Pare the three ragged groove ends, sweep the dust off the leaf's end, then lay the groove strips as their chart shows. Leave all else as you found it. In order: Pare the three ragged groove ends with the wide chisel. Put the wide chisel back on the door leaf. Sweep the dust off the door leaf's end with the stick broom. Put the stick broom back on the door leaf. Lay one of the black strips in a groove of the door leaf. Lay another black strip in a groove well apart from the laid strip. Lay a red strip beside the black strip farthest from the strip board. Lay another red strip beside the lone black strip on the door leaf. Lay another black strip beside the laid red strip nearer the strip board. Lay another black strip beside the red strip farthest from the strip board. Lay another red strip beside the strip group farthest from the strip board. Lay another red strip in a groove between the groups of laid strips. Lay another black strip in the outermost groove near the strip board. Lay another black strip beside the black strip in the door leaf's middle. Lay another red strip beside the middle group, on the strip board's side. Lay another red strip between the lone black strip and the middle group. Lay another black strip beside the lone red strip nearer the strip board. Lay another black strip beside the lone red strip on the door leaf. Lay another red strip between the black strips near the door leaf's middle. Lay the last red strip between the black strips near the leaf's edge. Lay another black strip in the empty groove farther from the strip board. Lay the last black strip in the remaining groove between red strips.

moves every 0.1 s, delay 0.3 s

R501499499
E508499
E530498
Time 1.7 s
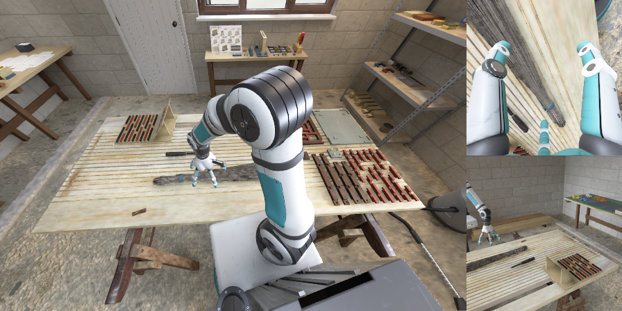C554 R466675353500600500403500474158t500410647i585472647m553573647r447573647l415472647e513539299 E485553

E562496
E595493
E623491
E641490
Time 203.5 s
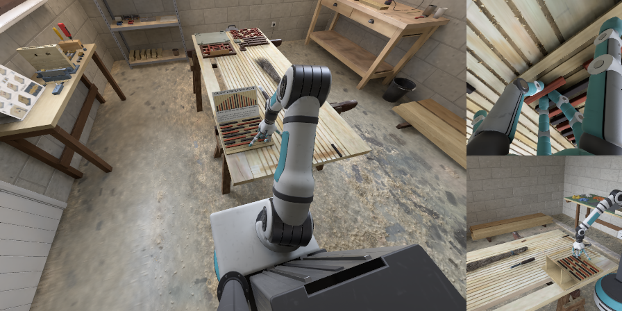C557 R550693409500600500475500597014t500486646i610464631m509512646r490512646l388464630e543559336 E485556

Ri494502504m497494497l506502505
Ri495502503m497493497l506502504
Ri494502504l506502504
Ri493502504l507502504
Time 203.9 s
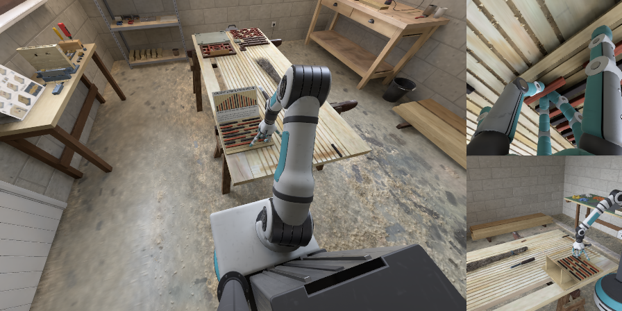C557 R550693409500600500475500597011t500486646i602466638m507511645r492511645l396466636e543559336 E485556

R500499499m498493496r502495497l507502504
R500497499l507502504
R501493499i496501502l506502503
R501487499
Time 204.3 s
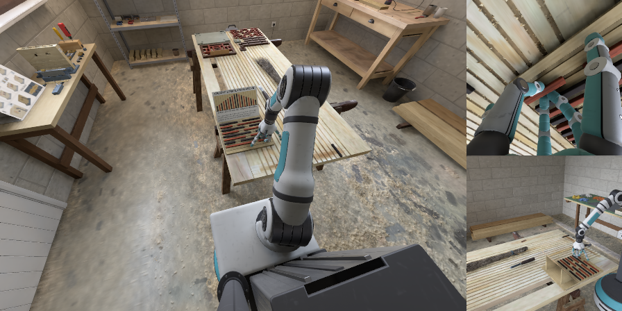C557 R550693409500600500475500597011t500486646i595469642m507511646r492511645l403469641e543559336 E485556

R508483498500498500500
R519482496500495499500
R532484494501492499500i498501501m498493497r501495498
R544489492501489500500
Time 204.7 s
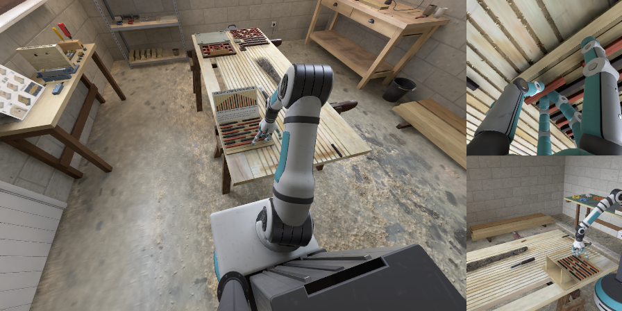C557 R551689409500600500475500597011t500486646i591470644m508511645r492511645l410471645e543558335 E485556

R552492491500486500500
R553495491500484499500
R551498491501483498500
R549501491501482498500
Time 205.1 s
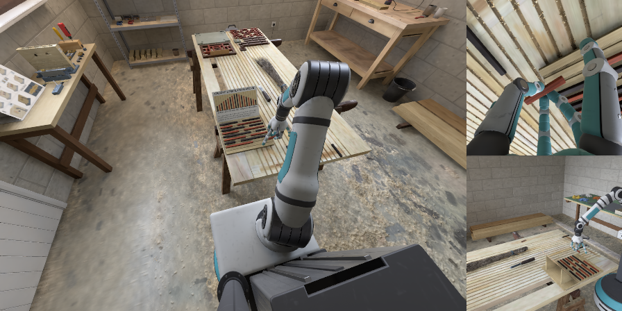C557 R563684407500600501464499593011t500486646i590471645m508511646r492511645l410471645e548554331 E485556

R547501492501481499500m499492496r501494497
R547502492501481499500
R547502491501481498500
R547502491501481498500
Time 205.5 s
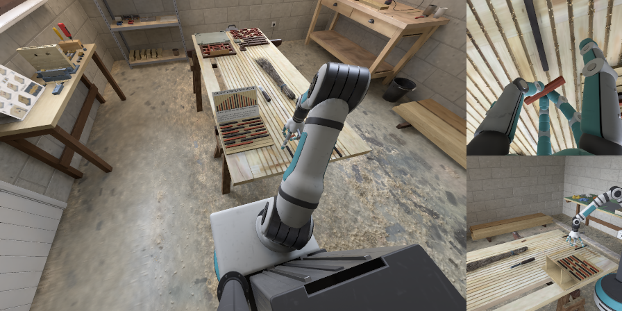C557 R588683403501600502438499579011t500486646i589471645m508511646r492511645l410471645e557555329 E485556

R547502492501481498500
R547501492501481498500r500494498
R546502491501481499500
R546502491501481499500
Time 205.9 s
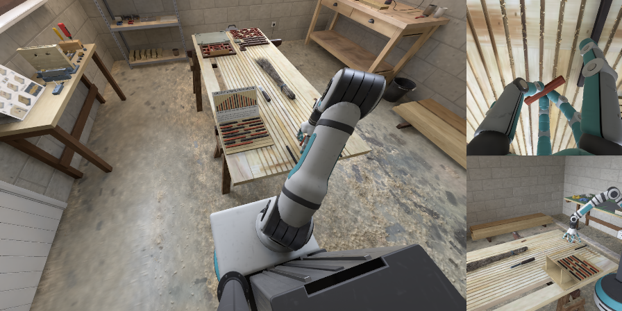C557 R609685399502600504418499558011t500486646i589471645m508510646r492511645l410471645e567558327 E485556

R547502491501480498500
R547501492501480498500
R546501492501481498500
R546502491501481499500
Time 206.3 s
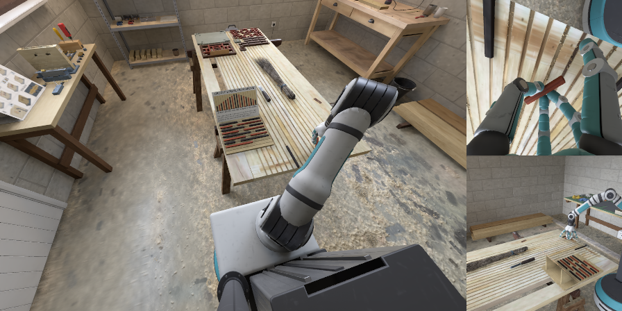C557 R629686396502600505405500532011t500486646i589471645m508510646r492511645l410471645e576563326 E485556

R546502491502481499500
R547502491502481498500
R542503492501483498500
R535506493501486499500
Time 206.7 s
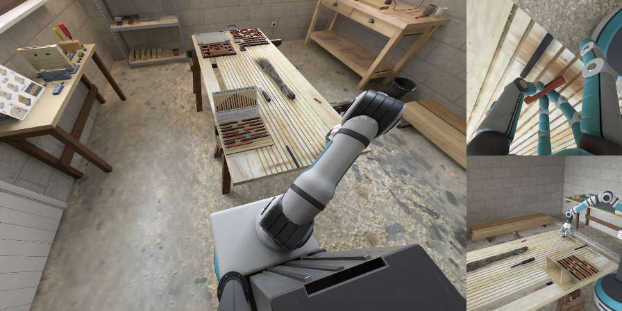C557 R650687392501600507400501502011t500486646i589471645m508510646r492511645l410471645e587571325 E485556

R523508495501490499500
R511507497t500509495m500493497r499494498
R503504499500499499500
hold
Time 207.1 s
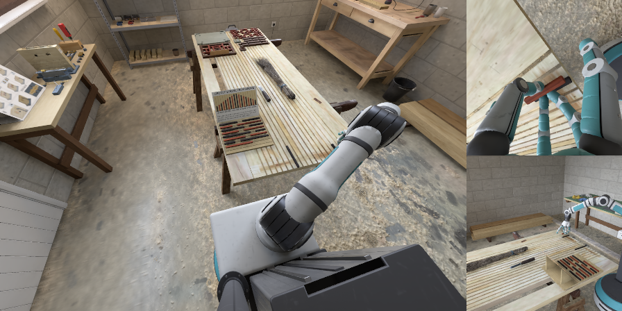C557 R667690389500600509402502479011t500486646i589471645m508510646r492511645l410471645e596581324 E485556

hold
hold
hold
hold
hold
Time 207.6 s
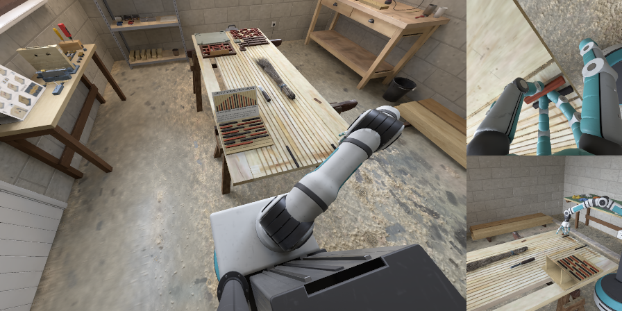C557 R668692389501600509403503476011t500486646i589471645m508510646r491511645l410471645e598585324 E485556

R499498499
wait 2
R499499499
R499500499
R499503499500499500500
R498506499
R499506499
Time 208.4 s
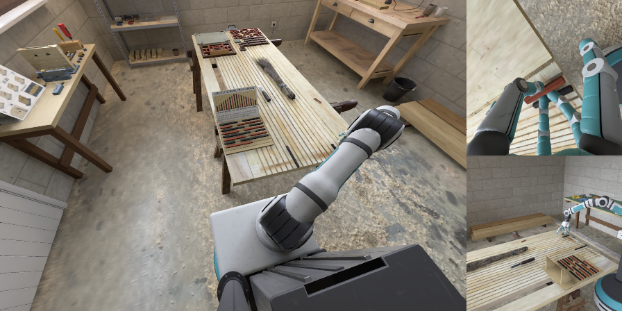C557 R668692389501600509403503477011t500486646i589471645m508510646r491511645l410471645e598584324 E485556

R499505500
R502503500
R503501500
R500500499
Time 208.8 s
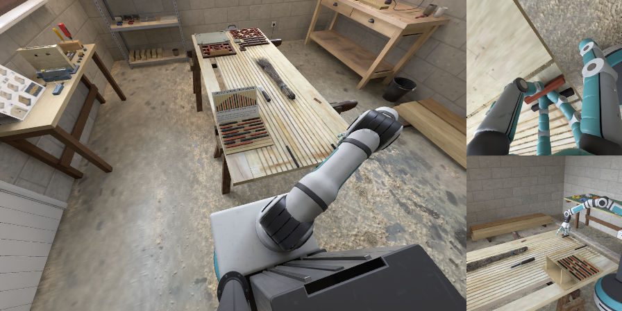C557 R668694389501600509403503476011t500486646i589471645m508510646r491511645l410471645e598586324 E485556

R497500498m502492497r500494497
R499500499
R501500499
R500500499
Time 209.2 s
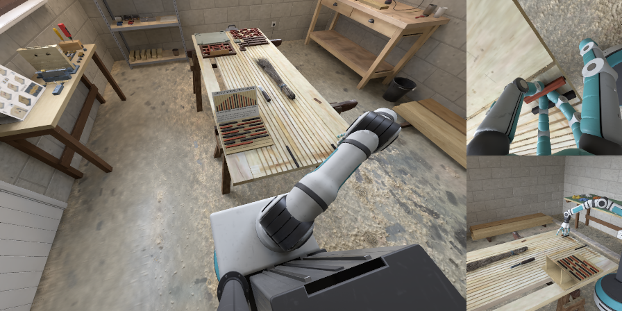C557 R668696389501600509403503476011t500486646i589471645m508511646r491510645l410471645e598587325 E485556

R499500499t500507496m500495498r500495498
Rt500502499m500498500r500498500
R499499499t500499500m500501500r500501500
Rm501501500
